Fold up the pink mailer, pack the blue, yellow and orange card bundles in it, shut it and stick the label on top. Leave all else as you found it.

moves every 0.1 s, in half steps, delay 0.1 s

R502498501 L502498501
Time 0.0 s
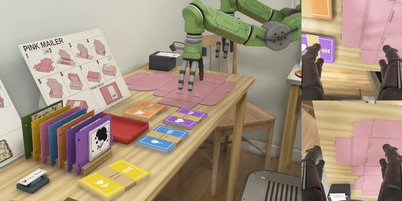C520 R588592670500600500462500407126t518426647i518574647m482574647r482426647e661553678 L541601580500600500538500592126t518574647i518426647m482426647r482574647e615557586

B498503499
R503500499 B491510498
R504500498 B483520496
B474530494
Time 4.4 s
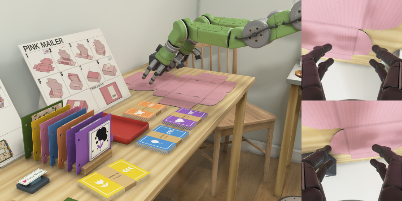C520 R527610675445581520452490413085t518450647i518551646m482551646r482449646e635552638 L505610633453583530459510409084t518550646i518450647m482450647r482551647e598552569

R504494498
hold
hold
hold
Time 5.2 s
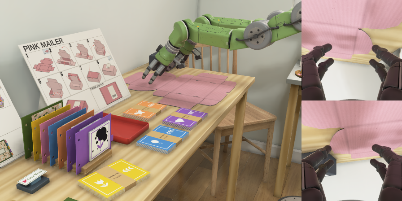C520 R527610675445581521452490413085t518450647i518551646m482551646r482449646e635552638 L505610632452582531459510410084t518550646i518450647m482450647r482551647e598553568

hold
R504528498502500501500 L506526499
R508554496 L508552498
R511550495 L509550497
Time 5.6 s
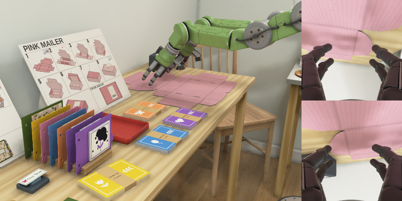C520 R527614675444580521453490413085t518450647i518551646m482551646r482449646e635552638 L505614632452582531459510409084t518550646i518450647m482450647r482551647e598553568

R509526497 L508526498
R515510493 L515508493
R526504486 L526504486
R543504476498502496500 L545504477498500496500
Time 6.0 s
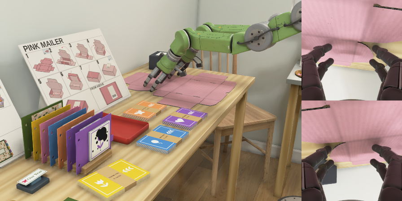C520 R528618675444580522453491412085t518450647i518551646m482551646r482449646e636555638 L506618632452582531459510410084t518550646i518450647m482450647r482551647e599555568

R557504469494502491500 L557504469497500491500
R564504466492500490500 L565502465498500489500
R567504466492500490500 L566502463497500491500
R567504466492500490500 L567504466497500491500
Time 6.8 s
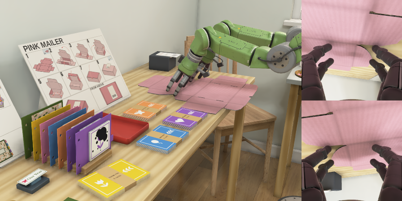C520 R552619663453587516451490413085t518450646i518551646m482551646r482449646e655567630 L530619619461588528459510409084t518550646i518450647m482450647r482551647e617570556

R563506468492500490500 L563504468497500491500
R549506475 L549504475498500492500
R527502485 L529502486
R511486495 L511486495
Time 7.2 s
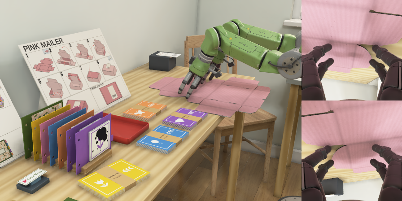C520 R564619656458590513451489414086t518449646i518551646m482551646r482449646e664570628 L543619613466590526460511409085t518551647i518450647m482450647r482551647e624574551

R504468498498500496500t501503500i500496500m500496500r500504500 L507466497498502499500t501498500i500502500m500502500r500498500
R520460485492500487500t500503501i500495501m500495501r500505501 L541456479493514503500t500491500i500507500m500507500r500492500
R546468464488500475500t500513500i500481500m500481500r500519500 L586462459487528508500t500488500i500511500m500511500r500489500
R566482443488496468500t499501500i500497500m500497500r500503500 L607478450480548515500i500511500m500511500r500488500
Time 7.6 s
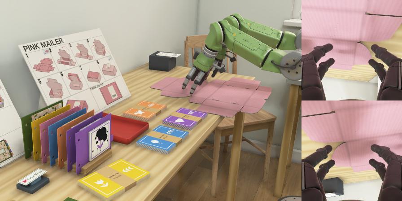C520 R568614654464593509450489414080t519452647i518547646m482547646r482453646e664568627 L548613610466591525454507412077t519546647i518453647m482453647r482547647e627575549

R570496429491494467500t500502500i500494500m500494500r500506500 L607492450472564520500t500494499i500504500m500504500r500495500
R568508425494492467500t500497500i500507500m500507500r500493500 L603502452466570521500i500505500m500505500r500495500
R565518426495492465500 L601504455466572521500t500500499i500502500m500502500r500499500
R556532436494492469500 L601504455466572521500t500493499i500513498m500513498r500488498
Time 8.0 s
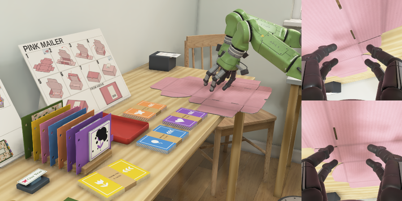C520 R582613640486599503452496412072t519455647i518542647m482542647r482458647e665566625 L571611600464590522421483441060t519538647i518461647m482461647r482538647e644579538

R544544450496494478500i500502500m500502500r500498500 L604504455466572521500t500498500i500502500m500502500r500498500
R528546470497498486500 L605504453468572522500t500493499i500510498m500510498r500490498
R512538489 L605504453468572522500t500501501i500496501m500496501r500503501
R501520498 L602504453468572522500i500497500m500497500
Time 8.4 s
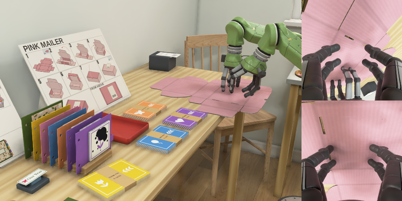C520 R590621632499600501455500411075t519455647i518545647m482545647r482455647e667566622 L589611592461590521408463486051t519534646i518468646m482468646r482533646e659580522

L597512457470566526500r500505501
L576546463486544539500
L552572473505524549500
Rm500501500 L521562490512512535500
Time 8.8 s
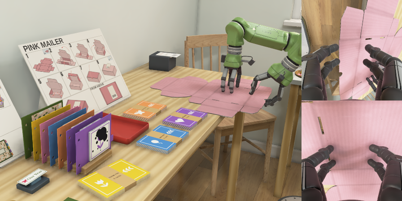C520 R590621631499600500454500411074t519455647i518545646m482545646r482454646e666566622 L610617582448582524425442534054t519535647i518465646m482465646r482535647e664575497

Rt499500500i500502501r500501501 L497538505507506515500
R503518502 L473518515
Rm500502501r500502501 L461504522
L472498517
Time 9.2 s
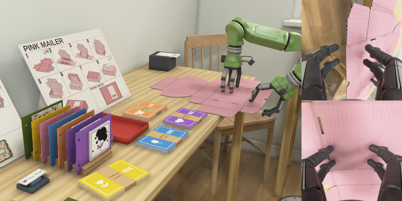C520 R590621631499600500454500411074t518454647i518544646m482544646r482454646e666566622 L607624583440574530434433534055t519535647i518465646m482465646r482535647e660573489

Rm500502501r500502501 L487498508
Ri500503501m500502500
Rt501500499
hold
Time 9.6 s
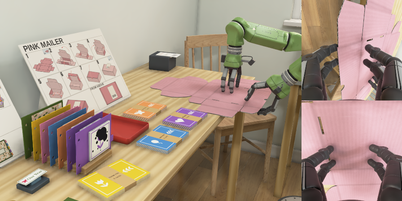C520 R590621631499600500454500411074t518455647i518545646m482545647r482454646e666566622 L605624585440574530434433534055t519535647i518465646m482465646r482535647e663575492

Rm500503500r500502501
Rt500500501
L498502503
Ri500504501
Ri500504502
Rm500501500
hold
R504520501m500499500 L496488502499500494500
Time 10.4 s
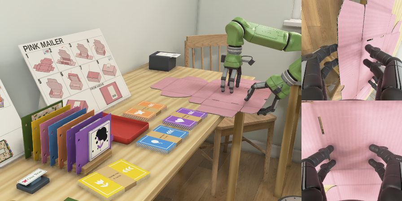C520 R590621631499600500454500411074t519455647i518545646m482547647r482454646e666566622 L605624585440574530434433534055t519535647i518465646m482465646r482535647e663575493

R504524501i500505501r500503501 L492464504495500487500
R504526501m500498500 L487446508489500480500
L479440513486500474500
Rm500499500 L468444519485500473500
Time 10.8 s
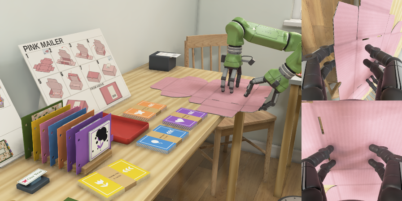C520 R590621631499600500454499411074t519455647i518545647m482546647r482454647e666566622 L604618585446580527429440536056t519535647i518464647m482463647r482535647e665576497

Rt500500499i500506501 L456448526486500474500
L448458530488500475500i500504500m500504500
L441468533489500478500i500506500m500506500
L437482535491500482500i500507500m500507500
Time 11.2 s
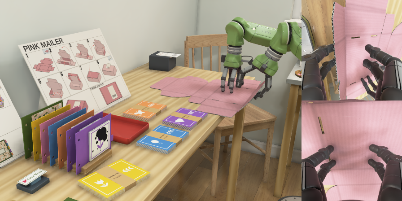C520 R590621631499600500454500411074t519455646i518545647m482546647r482454647e666566622 L597609589462591519419458541059t519535647i518460647m482460647r482535647e661579518

L436496534i500508499m500508499
L440510531i500508499m500508499
L444524529i500508499m500508499
L470520509i500508499m500508499
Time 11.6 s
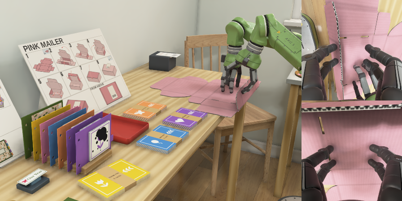C520 R590621631499600500454500411075t519455646i518545647m482546647r482455646e666566622 L585608595470594515416466543057t519535647i518462647m482462647r482535647e650578532

L511502469i500508499m500508499
L541494436503500507500
L545500420507500512500
Ri500505501 L530512417508500510500i500501500m500501500
